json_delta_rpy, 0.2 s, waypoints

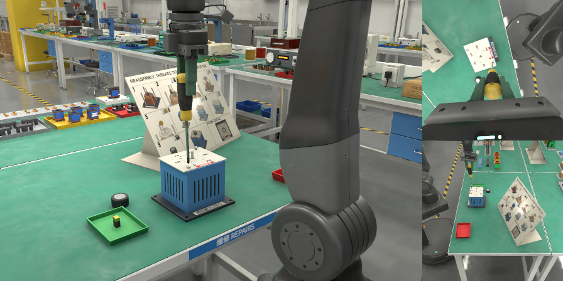R 355 -248 299, 0 0 -100, -66 75 0, 31. Base. Camera 86 553 469, 25 -91 -32, -96 -26 1

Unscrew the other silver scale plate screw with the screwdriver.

{"arm": {"position": {"x": -0.2, "y": 0.3, "z": -6.1}, "rotation": {"roll": 0.0, "pitch": 0.0, "yaw": -2.3}, "grip": 0.19}, "base": {"forward": -0.2, "left": 0.1, "turn_left": 0.0}}
